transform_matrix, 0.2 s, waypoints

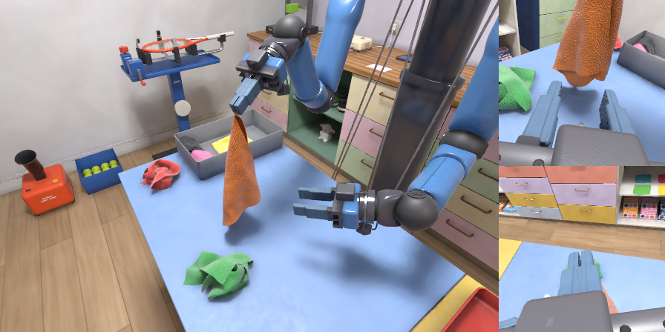R 588 -43 363, 84 31 -44, 34 -94 0, 1. L 516 95 157, 56 -80 -21, -82 -58 0, 44. Base. Camera 850 402 607, -42 -66 -62, -83 56 -3
right matrix: 0.417 0.342 0.842 0.588 0.152 -0.940 0.306 -0.043 0.896 0.000 -0.444 0.363; gripper: 0.001
left matrix: 0.122 -0.817 0.564 0.516 -0.171 -0.577 -0.799 0.095 0.978 0.001 -0.210 0.157; gripper: 0.044
base: 0.000 0.000 0.000

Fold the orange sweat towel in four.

right matrix: 0.422 0.313 0.851 0.576 0.139 -0.950 0.280 -0.032 0.896 0.000 -0.444 0.359; gripper: 0.000
left matrix: 0.149 -0.807 0.572 0.509 -0.204 -0.591 -0.781 0.107 0.968 0.000 -0.252 0.156; gripper: 0.041
